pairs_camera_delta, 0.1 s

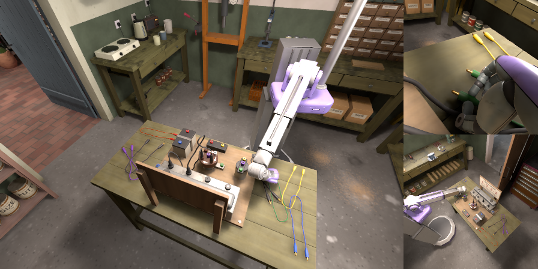R 365 231 1049, 1 40 92, 100 -3 0, 0, tips 18 30 104, 20 53 103, 6 36 85, -8 31 77, -18 32 69. Base. Camera 1762, -2 -69 -72

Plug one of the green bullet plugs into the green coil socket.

position x=+1 y=+0 z=+1 rotation rx=+0.1 ry=+0.4 rz=-0.3 grip=+1 thumb thumb_x=+0 thumb_y=+7 thumb_z=-2 index index_x=+1 index_y=-5 index_z=-4 middle middle_x=+0 middle_y=-2 middle_z=-4 ring ring_x=+0 ring_y=-1 ring_z=-3 little little_x=+1 little_y=-1 little_z=-3 | base forward=+0 left=+0 turn_left=+0.0
